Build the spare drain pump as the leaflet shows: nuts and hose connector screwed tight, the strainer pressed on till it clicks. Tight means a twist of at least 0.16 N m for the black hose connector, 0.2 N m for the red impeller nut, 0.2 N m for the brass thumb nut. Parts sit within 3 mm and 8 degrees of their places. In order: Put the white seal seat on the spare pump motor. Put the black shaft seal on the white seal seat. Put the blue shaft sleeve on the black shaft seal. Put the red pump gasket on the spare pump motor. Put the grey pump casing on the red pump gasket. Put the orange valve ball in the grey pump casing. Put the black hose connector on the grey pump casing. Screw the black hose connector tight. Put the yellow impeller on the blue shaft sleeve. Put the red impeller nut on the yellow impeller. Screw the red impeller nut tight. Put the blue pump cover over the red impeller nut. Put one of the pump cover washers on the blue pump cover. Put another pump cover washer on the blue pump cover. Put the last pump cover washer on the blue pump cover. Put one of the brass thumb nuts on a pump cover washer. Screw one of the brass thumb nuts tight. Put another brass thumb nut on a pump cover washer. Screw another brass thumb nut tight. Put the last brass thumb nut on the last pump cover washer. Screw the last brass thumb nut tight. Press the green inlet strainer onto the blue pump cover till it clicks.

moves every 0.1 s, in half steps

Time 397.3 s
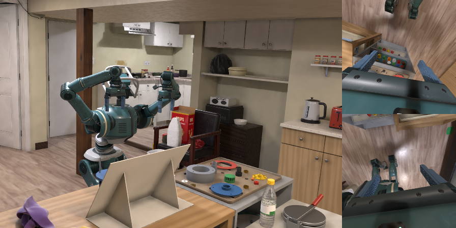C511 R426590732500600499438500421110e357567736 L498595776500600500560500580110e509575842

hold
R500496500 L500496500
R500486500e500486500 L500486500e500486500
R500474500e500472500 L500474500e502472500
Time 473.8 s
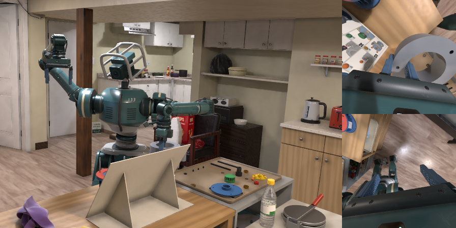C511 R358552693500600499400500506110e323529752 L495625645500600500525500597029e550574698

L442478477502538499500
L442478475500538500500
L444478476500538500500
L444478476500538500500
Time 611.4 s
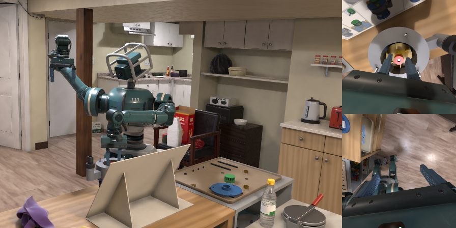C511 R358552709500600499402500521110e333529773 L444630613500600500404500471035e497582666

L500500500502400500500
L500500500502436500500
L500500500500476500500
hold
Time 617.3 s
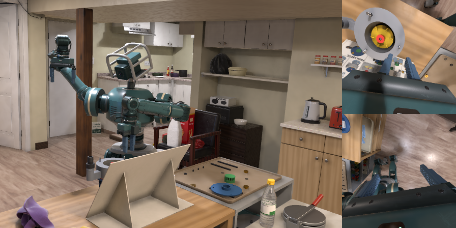C511 R358552709500600499402500521110e333529773 L462617624500600499557500582035e520577669

L597520559502486500525
L597524559502488500500
L597528557502488500500
L597528555502488499500
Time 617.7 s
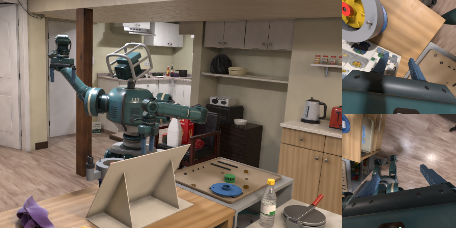C511 R358552709500600499402500521110e333529773 L482621636500600499549501587058e542581680

L599528549502488499500
L601528540502486500500
L606530531500486500500
L610528521500488500500
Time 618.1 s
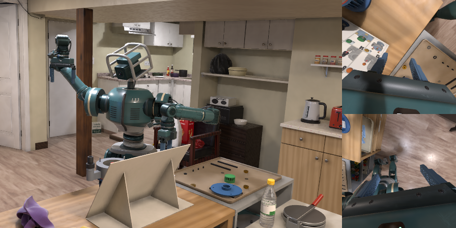C511 R358552709500600499402500521110e333529773 L504627645500600499540501592060e559584695

L608526513500488500500
L609526502500488500500
L611528493502488499500
L611526484500488498500
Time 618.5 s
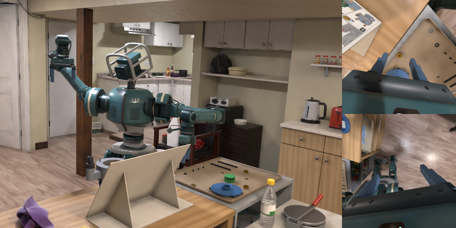C511 R358552709500600499402500521110e333529773 L528633646500600500532500595060e568586710

L610526482500488498500
L610526482500488500500
L608526482500488500500
L608526480498488500500
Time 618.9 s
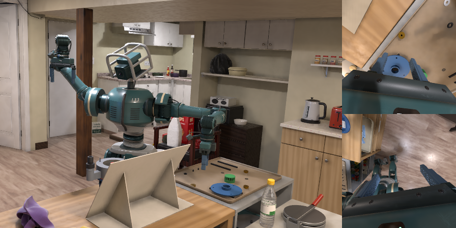C511 R358552709500600499402500521110e333529773 L551639643499600500523500597060e570586715

L604530481499488498500
L598534481500488498500
L578538484500490498500
L552542490
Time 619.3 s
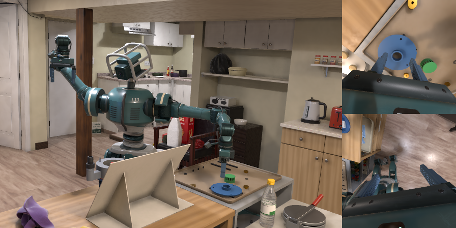C511 R358552709500600499402500521110e333529773 L572646639500600501515499599060e570587714

L526544494
L509542498
L500532500
L498524500e500498498
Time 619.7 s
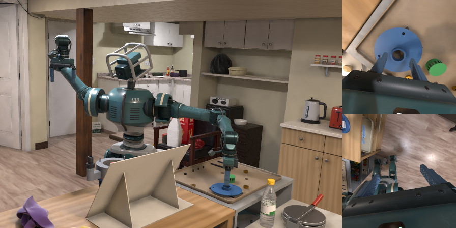C511 R358552709500600499402500521110e333529773 L575654639500600500514500599060e569589713

L498514500e500494498
hold
hold
hold
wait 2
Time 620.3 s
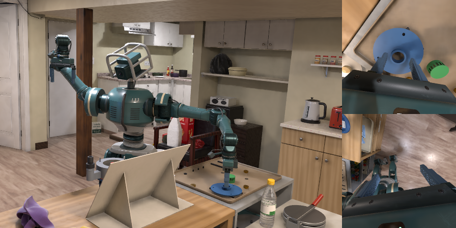C511 R358552709500600499402500521110e333529773 L575656639501600500514500599060e569588712

L502514499500500502500
L503524497
L503524497
L500516498
